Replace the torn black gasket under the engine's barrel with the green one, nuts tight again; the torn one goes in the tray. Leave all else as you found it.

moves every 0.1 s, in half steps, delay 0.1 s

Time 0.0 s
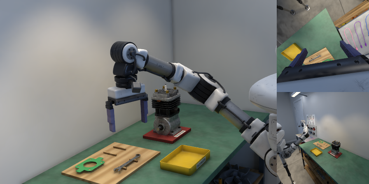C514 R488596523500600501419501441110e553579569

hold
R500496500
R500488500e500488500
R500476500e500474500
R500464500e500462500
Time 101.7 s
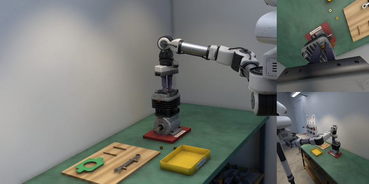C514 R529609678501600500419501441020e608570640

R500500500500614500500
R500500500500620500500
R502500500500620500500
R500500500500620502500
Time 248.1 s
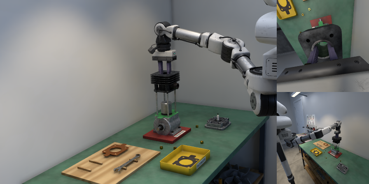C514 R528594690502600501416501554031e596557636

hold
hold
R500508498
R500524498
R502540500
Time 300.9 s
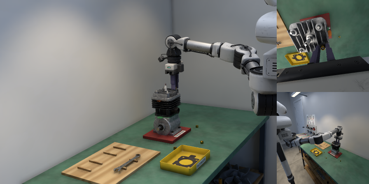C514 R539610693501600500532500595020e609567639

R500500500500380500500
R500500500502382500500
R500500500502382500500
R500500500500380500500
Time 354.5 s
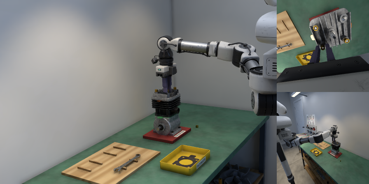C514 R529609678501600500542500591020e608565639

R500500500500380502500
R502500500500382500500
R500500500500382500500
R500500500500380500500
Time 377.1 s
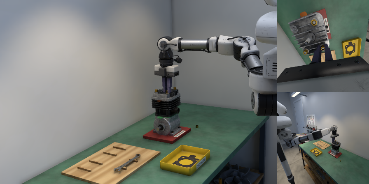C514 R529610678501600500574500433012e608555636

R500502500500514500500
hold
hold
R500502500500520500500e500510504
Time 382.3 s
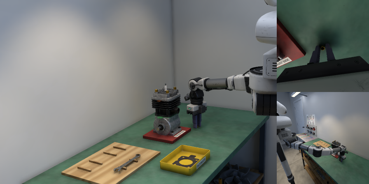C514 R569669711501600500573499569018e623595640

hold
hold
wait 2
R500484500500490500500
R500464500500478500500
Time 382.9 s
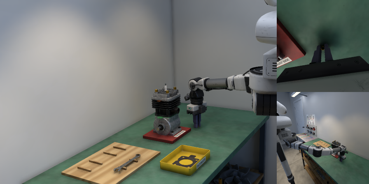C514 R569669711501600500572499569012e623594640

R500432500500456500500
R500404500500438500500
R500384500500426500500
R500378498498422500500
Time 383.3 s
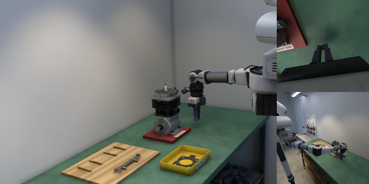C514 R569652711501600501543499590012e625585640

R500376500498420500500
R500376500500418500500
R498376500500418500500
R498378500500418500500
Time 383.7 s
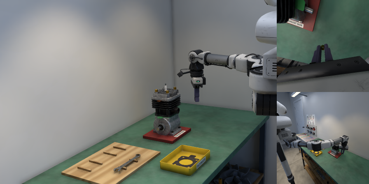C514 R569626711500600500486500599012e623573639

R486388497500418500500
R473404494502418500500
R449428488500418498500
R428448484500418498500
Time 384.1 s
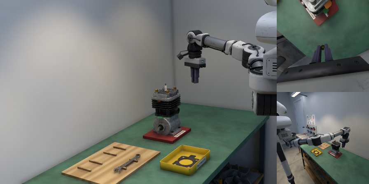C514 R565603710500600500432500574012e614564638

R406472480500418498500
R392488477502420500500
R382498476502420500500
R384502476500420500500
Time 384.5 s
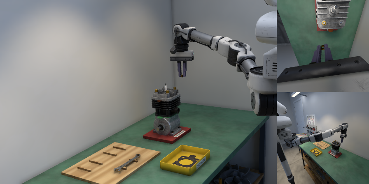C514 R544598706500600500403500523012e596562637

R406516480500432500500
R437528487502448500500
R469522495502470500500
hold
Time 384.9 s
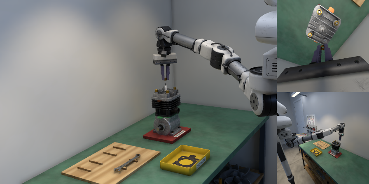C514 R526602702501600500402501478012e583565635

hold
hold
R502512500
R502524500
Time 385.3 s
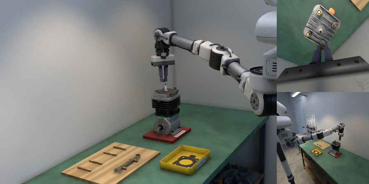C514 R526602702501600500403501476012e584565636

R502526500
R502520500
R500514500
R500512500
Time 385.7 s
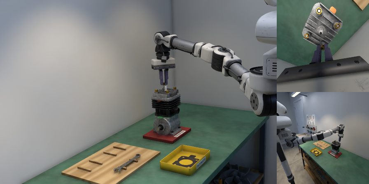C514 R526607702501600500403501477012e586567637

R500512500
R500510500
hold
hold
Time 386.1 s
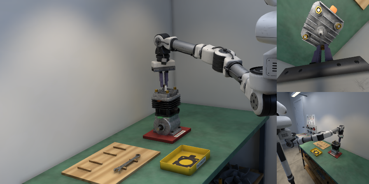C514 R526609702501600500403501477012e587568637

R500500500500546500500
R500500500500594500500
R500500500500616500500
R500500500500616502500
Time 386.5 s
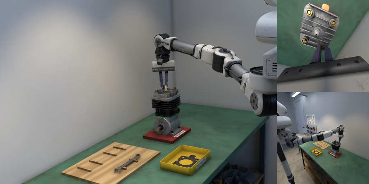C514 R526609702501600500402501520012e586568637

R500500500500616502500
R500500500498618502500
R500500500500618502500
R500500500500618500500
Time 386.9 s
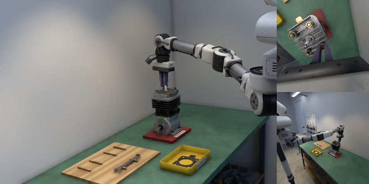C514 R526609702501600500451500587012e587567637

R500500500500618500500
R500500500500616502500
R500500500500616502500
R500500500500618500500
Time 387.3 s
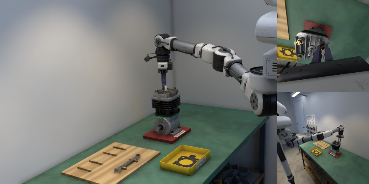C514 R526609702500600500533500594012e587567637

R500500500500618500500
R500500500500618500500
R500500500500618500500
R500500500500616500500
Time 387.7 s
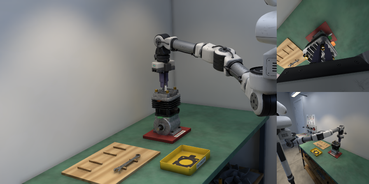C514 R526609702501600500593499536012e587566637

R500500500498616500500
R500500500498618500500
R500500500500618500500
R500500502500618500500
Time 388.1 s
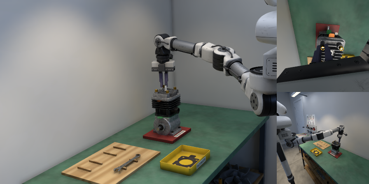C514 R526609702501600500589499454012e586565637

R502500502500618500500
R502500500500618500500
R500500500500616500500
R500500500500610500510
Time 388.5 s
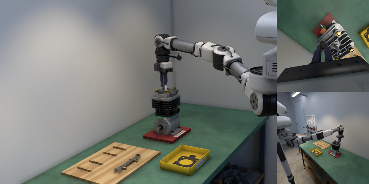C514 R526609702501600500523500403012e586565636

R500500500500570500508
R502500500500526500500
R502500500500504500500
R500500500500492500500
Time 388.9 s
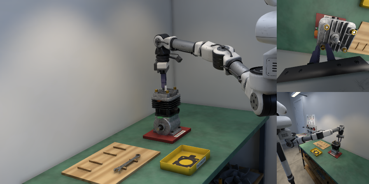C514 R527609702501600500481500402020e587564636

R498500500500452500500
R500502500500408500500
R500500500500384500500
R500500500500380500500
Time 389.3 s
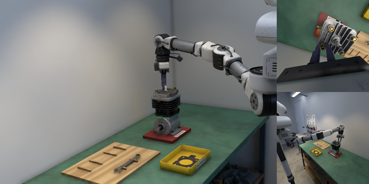C514 R526609702501600500525500403020e587565637

R500500500500380500500
R500500500500382500500
R500500500500382500500
R500500500502380500500
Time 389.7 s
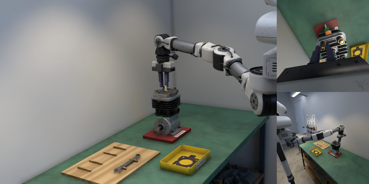C514 R526609702501600500590499457020e586566637

R500500500502380500500
R500500500500380500500
R500500500500380500500
R500500500500380500500
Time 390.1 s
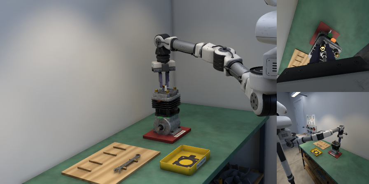C514 R526609702501600500591499542020e587566637

R500500500500380500500
R500500500500380500500
R500500500500382500500
R500500502502382500500
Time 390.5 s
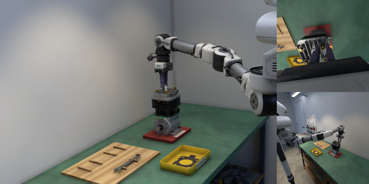C514 R526609702501600500526500597020e587567637

R500500500502380500500
R500500500500380500500
R500500500500380500500
R500500500500380500500
